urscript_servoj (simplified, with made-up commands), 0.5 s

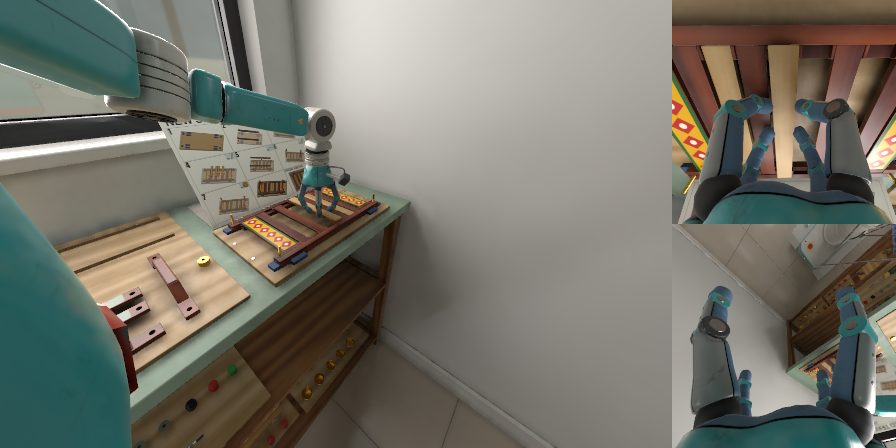R joints 92 30 -51 85 94 -113 -14, 444 -61 394, 0 0 -100, 0 100 0, 126, tips 0 -73 123, 72 0 123, 0 72 123, -72 0 123. L joints 48 55 -56 62 -104 76 -122, 516 456 42, -1 0 -100, -70 -71 1, 35, tips 0 25 123, 25 0 123, 0 -24 123, -25 0 123. Torso joints 535. Base. Head 42 32. Camera 143 60 331, 63 57 -53, 67 -74 0
right: servoj([1.6141, 0.5191, -0.8927, 1.4856, 1.6433, -1.9683, -0.2480])
right: rq_move(0)
right: set_thumb([0.000, -0.073, 0.123])
right: set_index([0.072, 0.000, 0.123])
right: set_middle([0.000, 0.072, 0.123])
right: set_ring([-0.072, 0.000, 0.123])
left: servoj([0.8438, 0.9610, -0.9698, 1.0822, -1.8065, 1.3232, -2.1206])
left: rq_move(184)
left: set_thumb([0.000, 0.025, 0.123])
left: set_index([0.025, 0.000, 0.123])
left: set_middle([0.000, -0.024, 0.123])
left: set_ring([-0.025, 0.000, 0.123])
set_torso([0.535])
set_base([0.000, 0.000, 0.0000])
set_head([0.7307, 0.5564])

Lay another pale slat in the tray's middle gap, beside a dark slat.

right: servoj([1.6148, 0.5179, -0.8934, 1.4829, 1.6427, -1.9683, -0.2495])
left: servoj([0.8444, 0.9575, -0.9706, 1.0742, -1.8058, 1.3231, -2.1252])
left: rq_move(153)
left: set_thumb([0.000, 0.031, 0.123])
left: set_index([0.033, 0.000, 0.123])
left: set_middle([0.000, -0.034, 0.123])
left: set_ring([-0.031, 0.000, 0.123])
